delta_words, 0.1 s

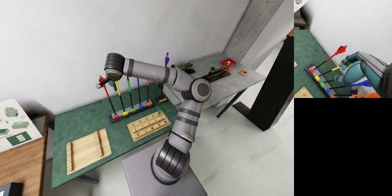R -171 401 418, 2 100 3, -55 -2 84, 28, tips 13 19 105, 20 59 105, 5 60 106. Base. Camera 825, 0 76 65, 100 0 0

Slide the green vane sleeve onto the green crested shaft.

R right 49 down 49 away 17 tipnear 1 cw 1 open 1t500500500i500500500m500500500
